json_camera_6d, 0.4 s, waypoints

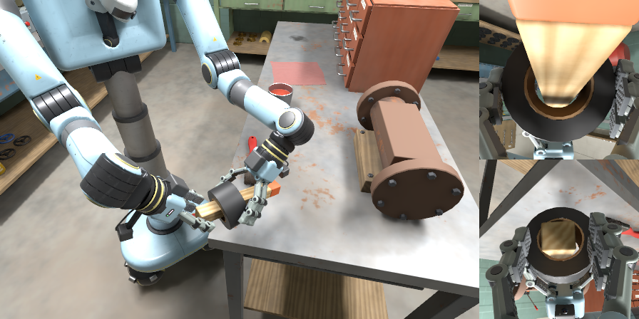R -80 120 597, 49 39 78, -53 -58 61, 58. L -21 106 637, -61 77 15, 56 56 -61, 96. Camera 1480, -1 -72 -69
{"right": {"position": [-0.080, 0.120, 0.597], "rotation": [-0.693, 0.717, 0.076, -0.533, -0.581, 0.615], "gripper": 0.058}, "left": {"position": [-0.021, 0.106, 0.637], "rotation": [0.557, 0.285, 0.780, 0.560, 0.565, -0.606], "gripper": 0.096}}

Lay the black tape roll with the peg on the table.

{"right": {"position": [-0.106, 0.098, 0.554], "rotation": [-0.693, 0.717, 0.076, -0.533, -0.581, 0.615], "gripper": 0.084}, "left": {"position": [0.024, 0.077, 0.669], "rotation": [0.436, 0.189, 0.880, 0.766, 0.436, -0.473], "gripper": 0.086}}
